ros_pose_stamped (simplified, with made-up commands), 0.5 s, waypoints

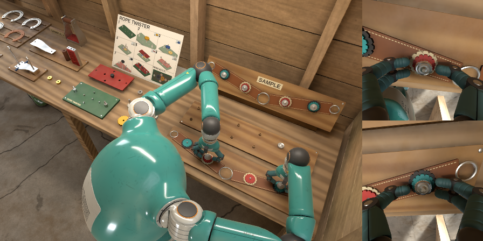R 521 -200 881, -1 0 -100, 60 -80 -1, 42, tips 0 -30 130, 12 29 131, -12 29 130. L 304 38 879, -2 0 -100, 68 -73 -1, 43, tips 0 31 129, 12 -29 131, -12 -29 131. Base. Camera 1 -492 1949, 20 57 -80, 93 -37 -3
right_pose: {position: {x: 0.5209, y: -0.1997, z: 0.8806}, orientation: {x: -0.950, y: -0.314, z: 0.002, w: 0.002}}
right_gripper: {position: 0.0422}
right_thumb: {thumb_x: 0.0000, thumb_y: -0.0302, thumb_z: 0.1298}
right_index: {index_x: 0.0115, index_y: 0.0293, index_z: 0.1310}
right_middle: {middle_x: -0.0115, middle_y: 0.0288, middle_z: 0.1304}
left_pose: {position: {x: 0.3040, y: 0.0384, z: 0.8789}, orientation: {x: -0.930, y: -0.367, z: 0.009, w: 0.002}}
left_gripper: {position: 0.0427}
left_thumb: {thumb_x: 0.0000, thumb_y: 0.0306, thumb_z: 0.1291}
left_index: {index_x: 0.0115, index_y: -0.0291, index_z: 0.1305}
left_middle: {middle_x: -0.0115, middle_y: -0.0293, middle_z: 0.1311}
base: {forward: 0.0000, left: 0.0000, turn_left: 0.000}

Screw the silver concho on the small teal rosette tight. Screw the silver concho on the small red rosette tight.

right_pose: {position: {x: 0.5216, y: -0.2006, z: 0.8799}, orientation: {x: -0.635, y: -0.772, z: 0.003, w: 0.002}}
right_gripper: {position: 0.0428}
right_thumb: {thumb_x: 0.0000, thumb_y: -0.0301, thumb_z: 0.1299}
right_index: {index_x: 0.0115, index_y: 0.0303, index_z: 0.1310}
right_middle: {middle_x: -0.0115, middle_y: 0.0289, middle_z: 0.1303}
left_pose: {position: {x: 0.3032, y: 0.0382, z: 0.8788}, orientation: {x: -0.584, y: -0.812, z: 0.006, w: 0.010}}
left_gripper: {position: 0.0433}
left_thumb: {thumb_x: 0.0000, thumb_y: 0.0305, thumb_z: 0.1291}
left_index: {index_x: 0.0115, index_y: -0.0298, index_z: 0.1304}
left_middle: {middle_x: -0.0115, middle_y: -0.0294, middle_z: 0.1310}
